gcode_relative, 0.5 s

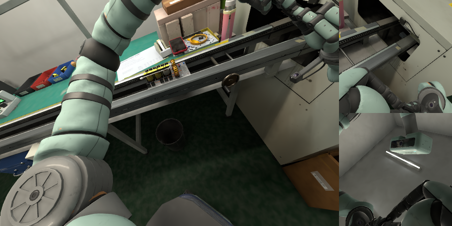R 612 36 982, 11 88 47, -84 -17 52, 0, tips 13 32 104, 14 47 105, 6 38 53. L 617 57 992, -16 -87 -47, -81 -16 57, 0, tips 13 -31 105, 14 -43 105, 6 -37 53. Camera 290 55 1101, 35 51 -79, 55 -79 -27

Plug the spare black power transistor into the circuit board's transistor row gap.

T1 G91 G1 X0.0 Y0.0 Z0.0 A0.0 B0.0 C0.0 S6.4
T1 M100 (thumb) -0.1 -7.1 0.1
T1 M100 (index) -1.0 10.4 -0.5
T1 M100 (middle) 0.0 -2.0 3.2
